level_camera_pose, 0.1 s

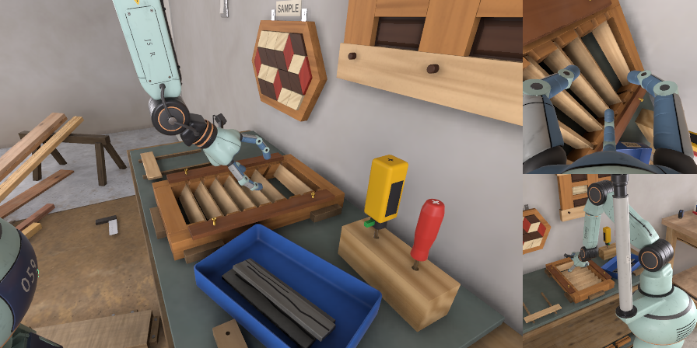R -14 334 659, 67 66 34, 69 -38 -62, 84, tips 0 -56 147, 33 19 149, -49 27 147. Base. Camera 1207, 0 47 88, 100 0 0
R496583415567566534569462438084t500500500i500500500m500500500 B500500500

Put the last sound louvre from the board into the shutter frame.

R491579419558573537573473437086t500506500i512507498m506498500
